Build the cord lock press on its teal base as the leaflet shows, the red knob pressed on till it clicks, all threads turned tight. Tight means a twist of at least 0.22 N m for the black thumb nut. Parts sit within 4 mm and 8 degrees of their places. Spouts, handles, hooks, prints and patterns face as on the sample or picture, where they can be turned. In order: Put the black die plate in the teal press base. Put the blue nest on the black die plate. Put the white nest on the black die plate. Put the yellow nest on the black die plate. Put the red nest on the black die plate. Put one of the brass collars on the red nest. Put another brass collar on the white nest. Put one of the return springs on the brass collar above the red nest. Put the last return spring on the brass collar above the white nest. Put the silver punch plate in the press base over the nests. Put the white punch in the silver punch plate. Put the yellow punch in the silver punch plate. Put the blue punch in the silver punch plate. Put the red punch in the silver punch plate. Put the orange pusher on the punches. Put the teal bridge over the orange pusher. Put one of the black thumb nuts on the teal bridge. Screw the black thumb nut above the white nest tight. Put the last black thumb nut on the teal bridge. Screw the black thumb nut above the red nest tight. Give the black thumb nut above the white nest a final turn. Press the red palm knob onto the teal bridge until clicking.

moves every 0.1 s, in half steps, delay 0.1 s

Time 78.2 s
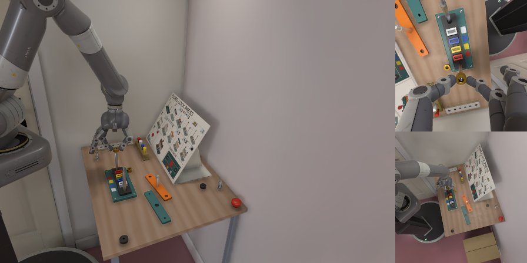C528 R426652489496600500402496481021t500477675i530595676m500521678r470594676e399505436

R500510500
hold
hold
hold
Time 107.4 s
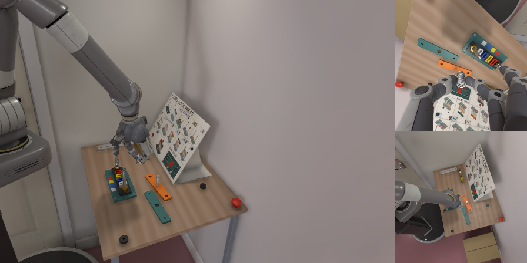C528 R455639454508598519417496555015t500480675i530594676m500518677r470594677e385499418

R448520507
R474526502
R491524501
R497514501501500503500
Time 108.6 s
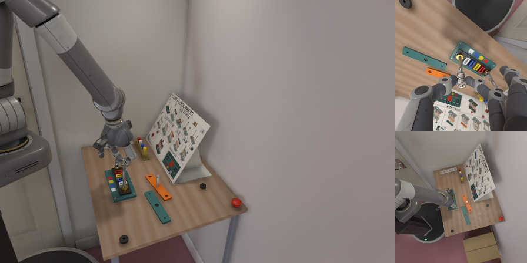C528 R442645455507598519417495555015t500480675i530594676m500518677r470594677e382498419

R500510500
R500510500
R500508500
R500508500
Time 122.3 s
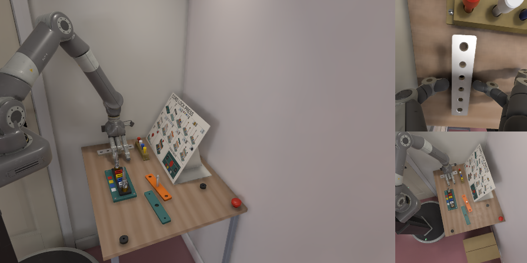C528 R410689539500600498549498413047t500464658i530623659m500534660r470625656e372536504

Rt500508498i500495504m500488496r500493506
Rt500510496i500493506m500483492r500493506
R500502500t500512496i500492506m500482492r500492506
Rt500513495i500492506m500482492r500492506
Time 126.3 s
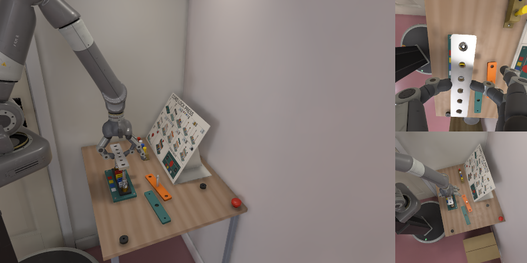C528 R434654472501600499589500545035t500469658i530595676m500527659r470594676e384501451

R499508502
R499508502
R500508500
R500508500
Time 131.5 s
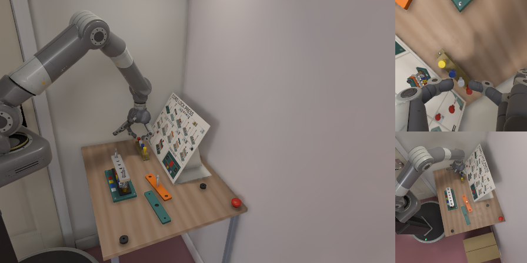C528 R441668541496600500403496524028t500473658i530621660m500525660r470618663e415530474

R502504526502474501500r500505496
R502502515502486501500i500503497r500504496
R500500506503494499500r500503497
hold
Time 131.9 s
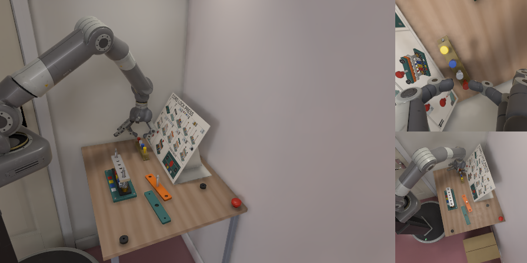C528 R441669546495600500400495506028t500473658i530620661m500525660r470623659e418535476

R500500500500500500500i500503497
hold
Ri500503497
R500502500i500503497
R501510498i500506494
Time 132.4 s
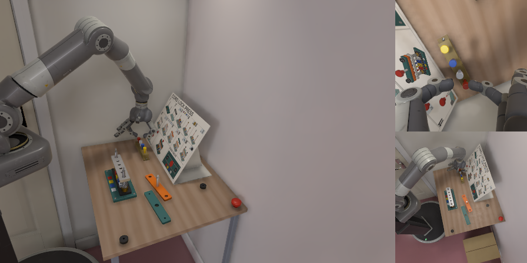C528 R441669546495600500400495505028t500473658i530618663m500525660r470625657e418535476

R501520498
R501528498
R500532500
R498528499
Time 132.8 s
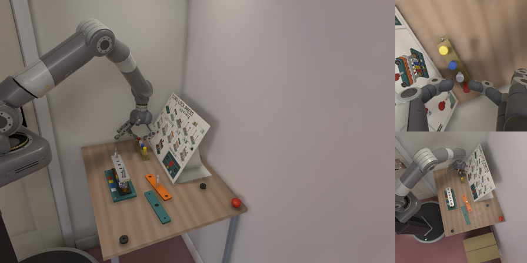C528 R441673545495600500400495505028t500473658i530619662m500525660r470625657e419537477

R498520499t500504500m500496500
R500510500t500512500m500488500
R500506500t500501499i500505495m500498499r500499501
Rt500501500i500506495m500498500r500501500
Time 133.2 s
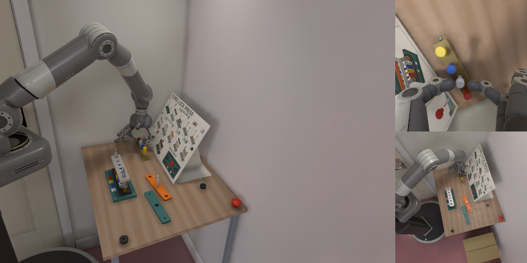C528 R441678545495600500400495505021t500477658i530619662m500521660r470625657e420540479

Rm500498499r500500501
Rt500502499i500503498m500493498r500496503
Rt500504498i500496504m500490496r500493506
Rt500505497i500491507m500491496r500492506
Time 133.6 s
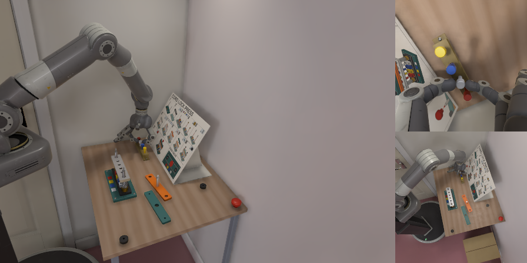C528 R441678545495600500400495505016t500478658i530623659m500517659r470623658e420540479

Rt500506498m500492497r500492506
R500498500i500492506m500492497r500492506
R500490500t500506498i500496503r500492505
R500478500m500491496r500492505
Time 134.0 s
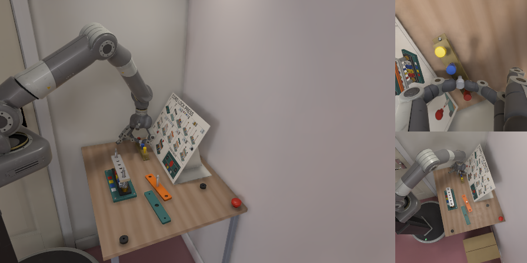C528 R441678545495600500400495505013t500479657i530610669m500515659r470614665e420540479

R501458498r500492505
R500442494r500492505
R495438477r500492505
R491440455i500499500r500492504
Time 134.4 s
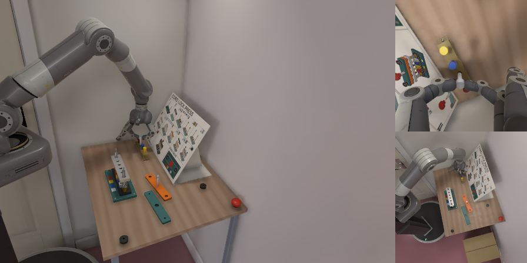C528 R441670545496600501400496505013t500479658i530608670m500515659r470604672e418535476

R493448429
R494456406
R496464392i500495503r500497501
R497470388i500493504
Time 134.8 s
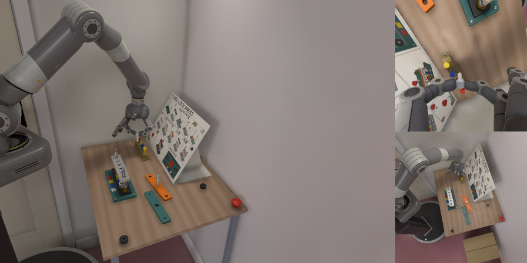C528 R439658530496600501400496505013t500479658i530607670m500515659r470596676e413522463

R496476386
R496478386
R498478384
R498480386i500498501
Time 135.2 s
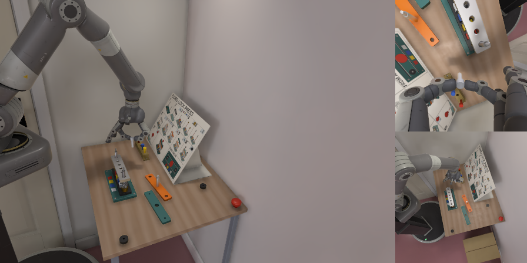C528 R439652505496600501400496505013t500479658i530601674m500515659r470594676e406511447

R498482386498500499500
R498484386
R497492394
R498502405
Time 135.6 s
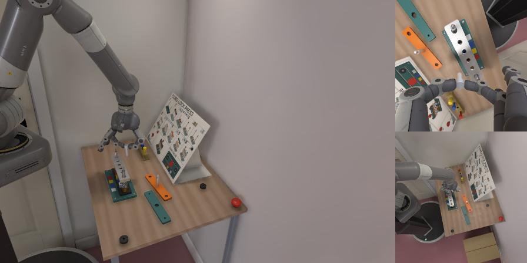C528 R438648480496600501400496505013t500479658i530599675m500515659r470594676e396503434

R499516429
R498526451
R500528475
R500522492
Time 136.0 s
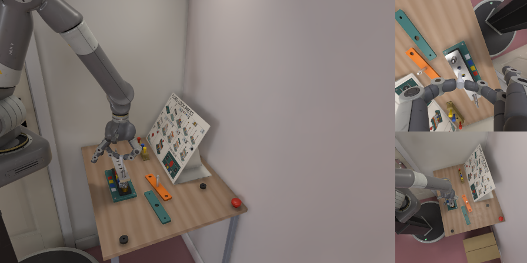C528 R438651464496600501400496505013t500479658i530599675m500515659r470594676e394502428

R500512500
hold
hold
hold
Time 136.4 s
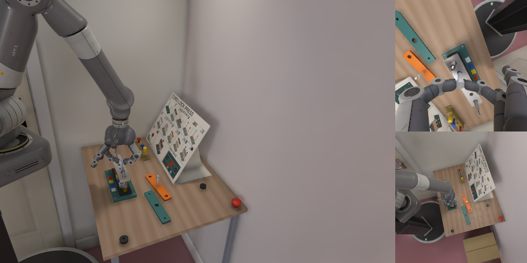C528 R438654462496600500400496505013t500479658i530599675m500515659r470594676e397503429

R500502500
R502504501497500501500
R502506501
R502508501
R498508499
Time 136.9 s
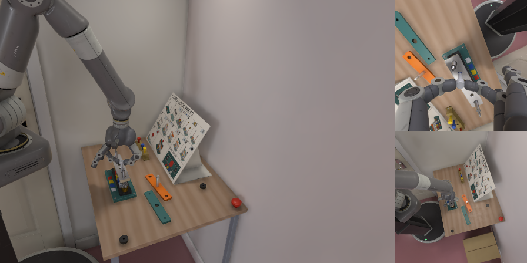C528 R438655462495600499400495505013t500479658i530599675m500515659r470594676e398504429

R498508499
R500510500
R500510500
R500508500
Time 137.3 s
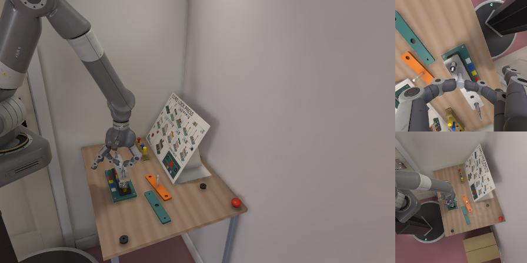C528 R438657462495600499400495505013t500479658i530599675m500515659r470594676e400505430

hold
hold
hold
R500512500
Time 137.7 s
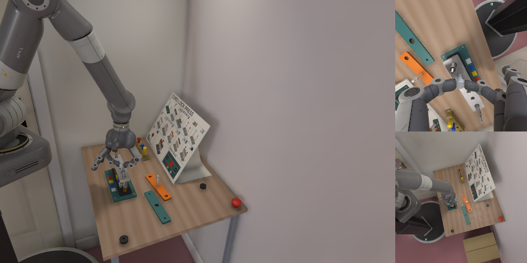C528 R438658462495600499400495505013t500479658i530599675m500515659r470594676e401505430

R500526500
R500528500
R500524500t500504498i500499500m500493497
R498516499t500501499m500497499
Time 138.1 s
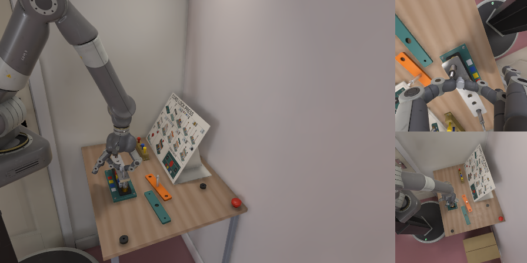C528 R438663462495600499400495505013t500479658i530599675m500515659r470594676e405507431

R500506500t500499500i500501500m500501500
R500502500t500498500i500501500m500502500
Rt500497500m500503500
Rt500496500m500504500
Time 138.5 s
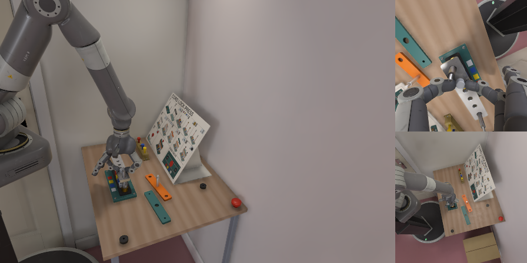C528 R438665462495600499400495505017t500477658i530599675m500517660r470594676e407508432

Rt500495500i500512492m500506500r500514493
Rt500498500i500519488r500517491
Ri500519487r500517490
R500498500i500514490r500516489
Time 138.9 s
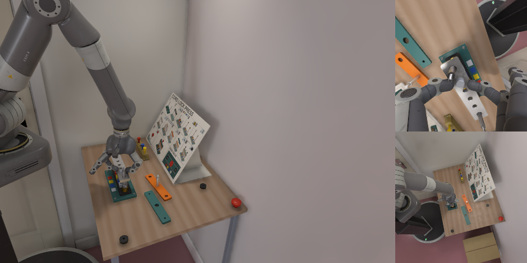C528 R438665462495600499400495505026t500473658i530613666m500523660r470608670e407508432

R500490500m500501500r500514490
R500478500m500501500r500510492
R500464506i500505496
R502454515499502502500i500505496r500502498
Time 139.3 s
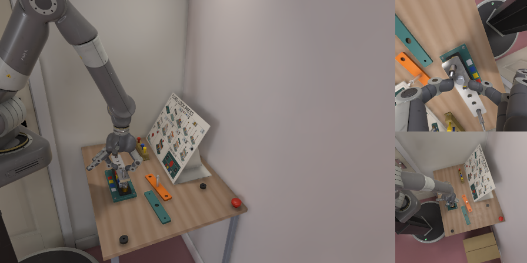C528 R438661463496600499400496505027t500474658i530620661m500524660r470623659e405507431

R505456539499504502500
R504466566499506502500r500501499
R509480593499508504500
R512494610499508504500i500502498
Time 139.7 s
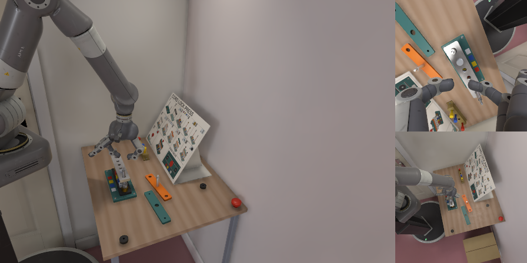C528 R439653473494600499401494509027t500474658i530623659m500524660r470624657e399504432

R514508615501506503500
R514520615
R518532610
R523540608501496498500i500503497
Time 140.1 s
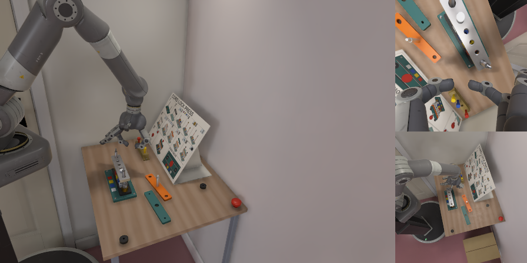C528 R442655499492600499401492513027t500474658i530623659m500524660r470624657e408511444

R524546604503494497500
R524546598504492495500
R523540581504492495500
R518532564503494497500
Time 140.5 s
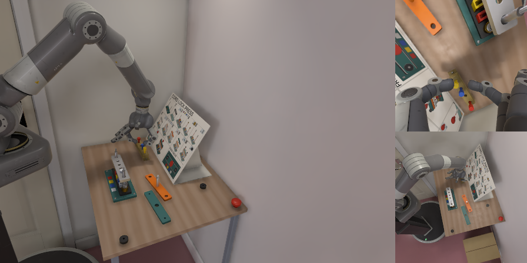C528 R447665521494600499400494508027t500474658i530622659m500524660r470624657e418524459

R512522542503496497500
R509512524
R505504512
hold
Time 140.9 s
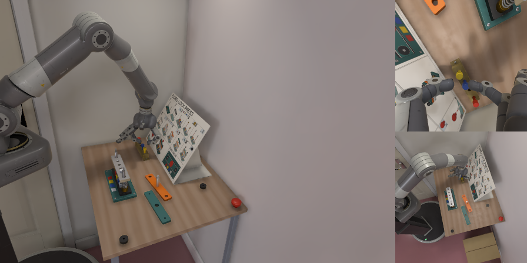C528 R449669529495600500400495506027t500474658i530622659m500524660r470624657e421531466

hold
hold
hold
R499510497
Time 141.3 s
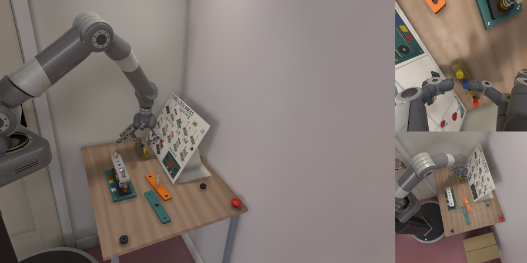C528 R449669529496600500400496506027t500474658i530622659m500524660r470624657e421531466

R499520497
R501528498
R501532498500498500500
R499528497
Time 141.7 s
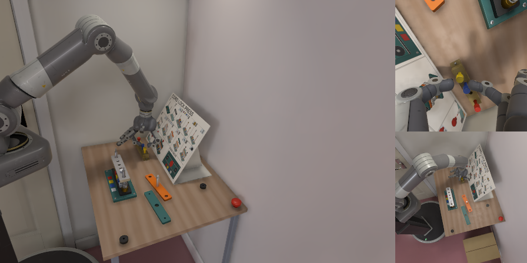C528 R449674529495600500400495505027t500474658i530622659m500524660r470624657e422533467

R500520500t500504500i500502498m500496500
R500512500t500511500m500488500
Rt500502500i500502498m500497499r500499501
R500502500t500501500i500503497m500498500r500501500
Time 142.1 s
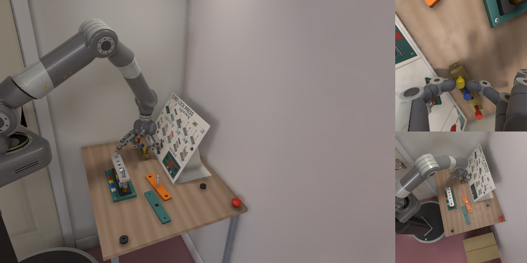C528 R449678529495600500400495505016t500479658i530622660m500518660r470624657e424536469

Ri500503497m500498499r500500501
Rt500502498i500501499m500493497r500495504
Rt500504497i500497503m500490495r500493506
Rt500505497i500493505m500491496r500492506
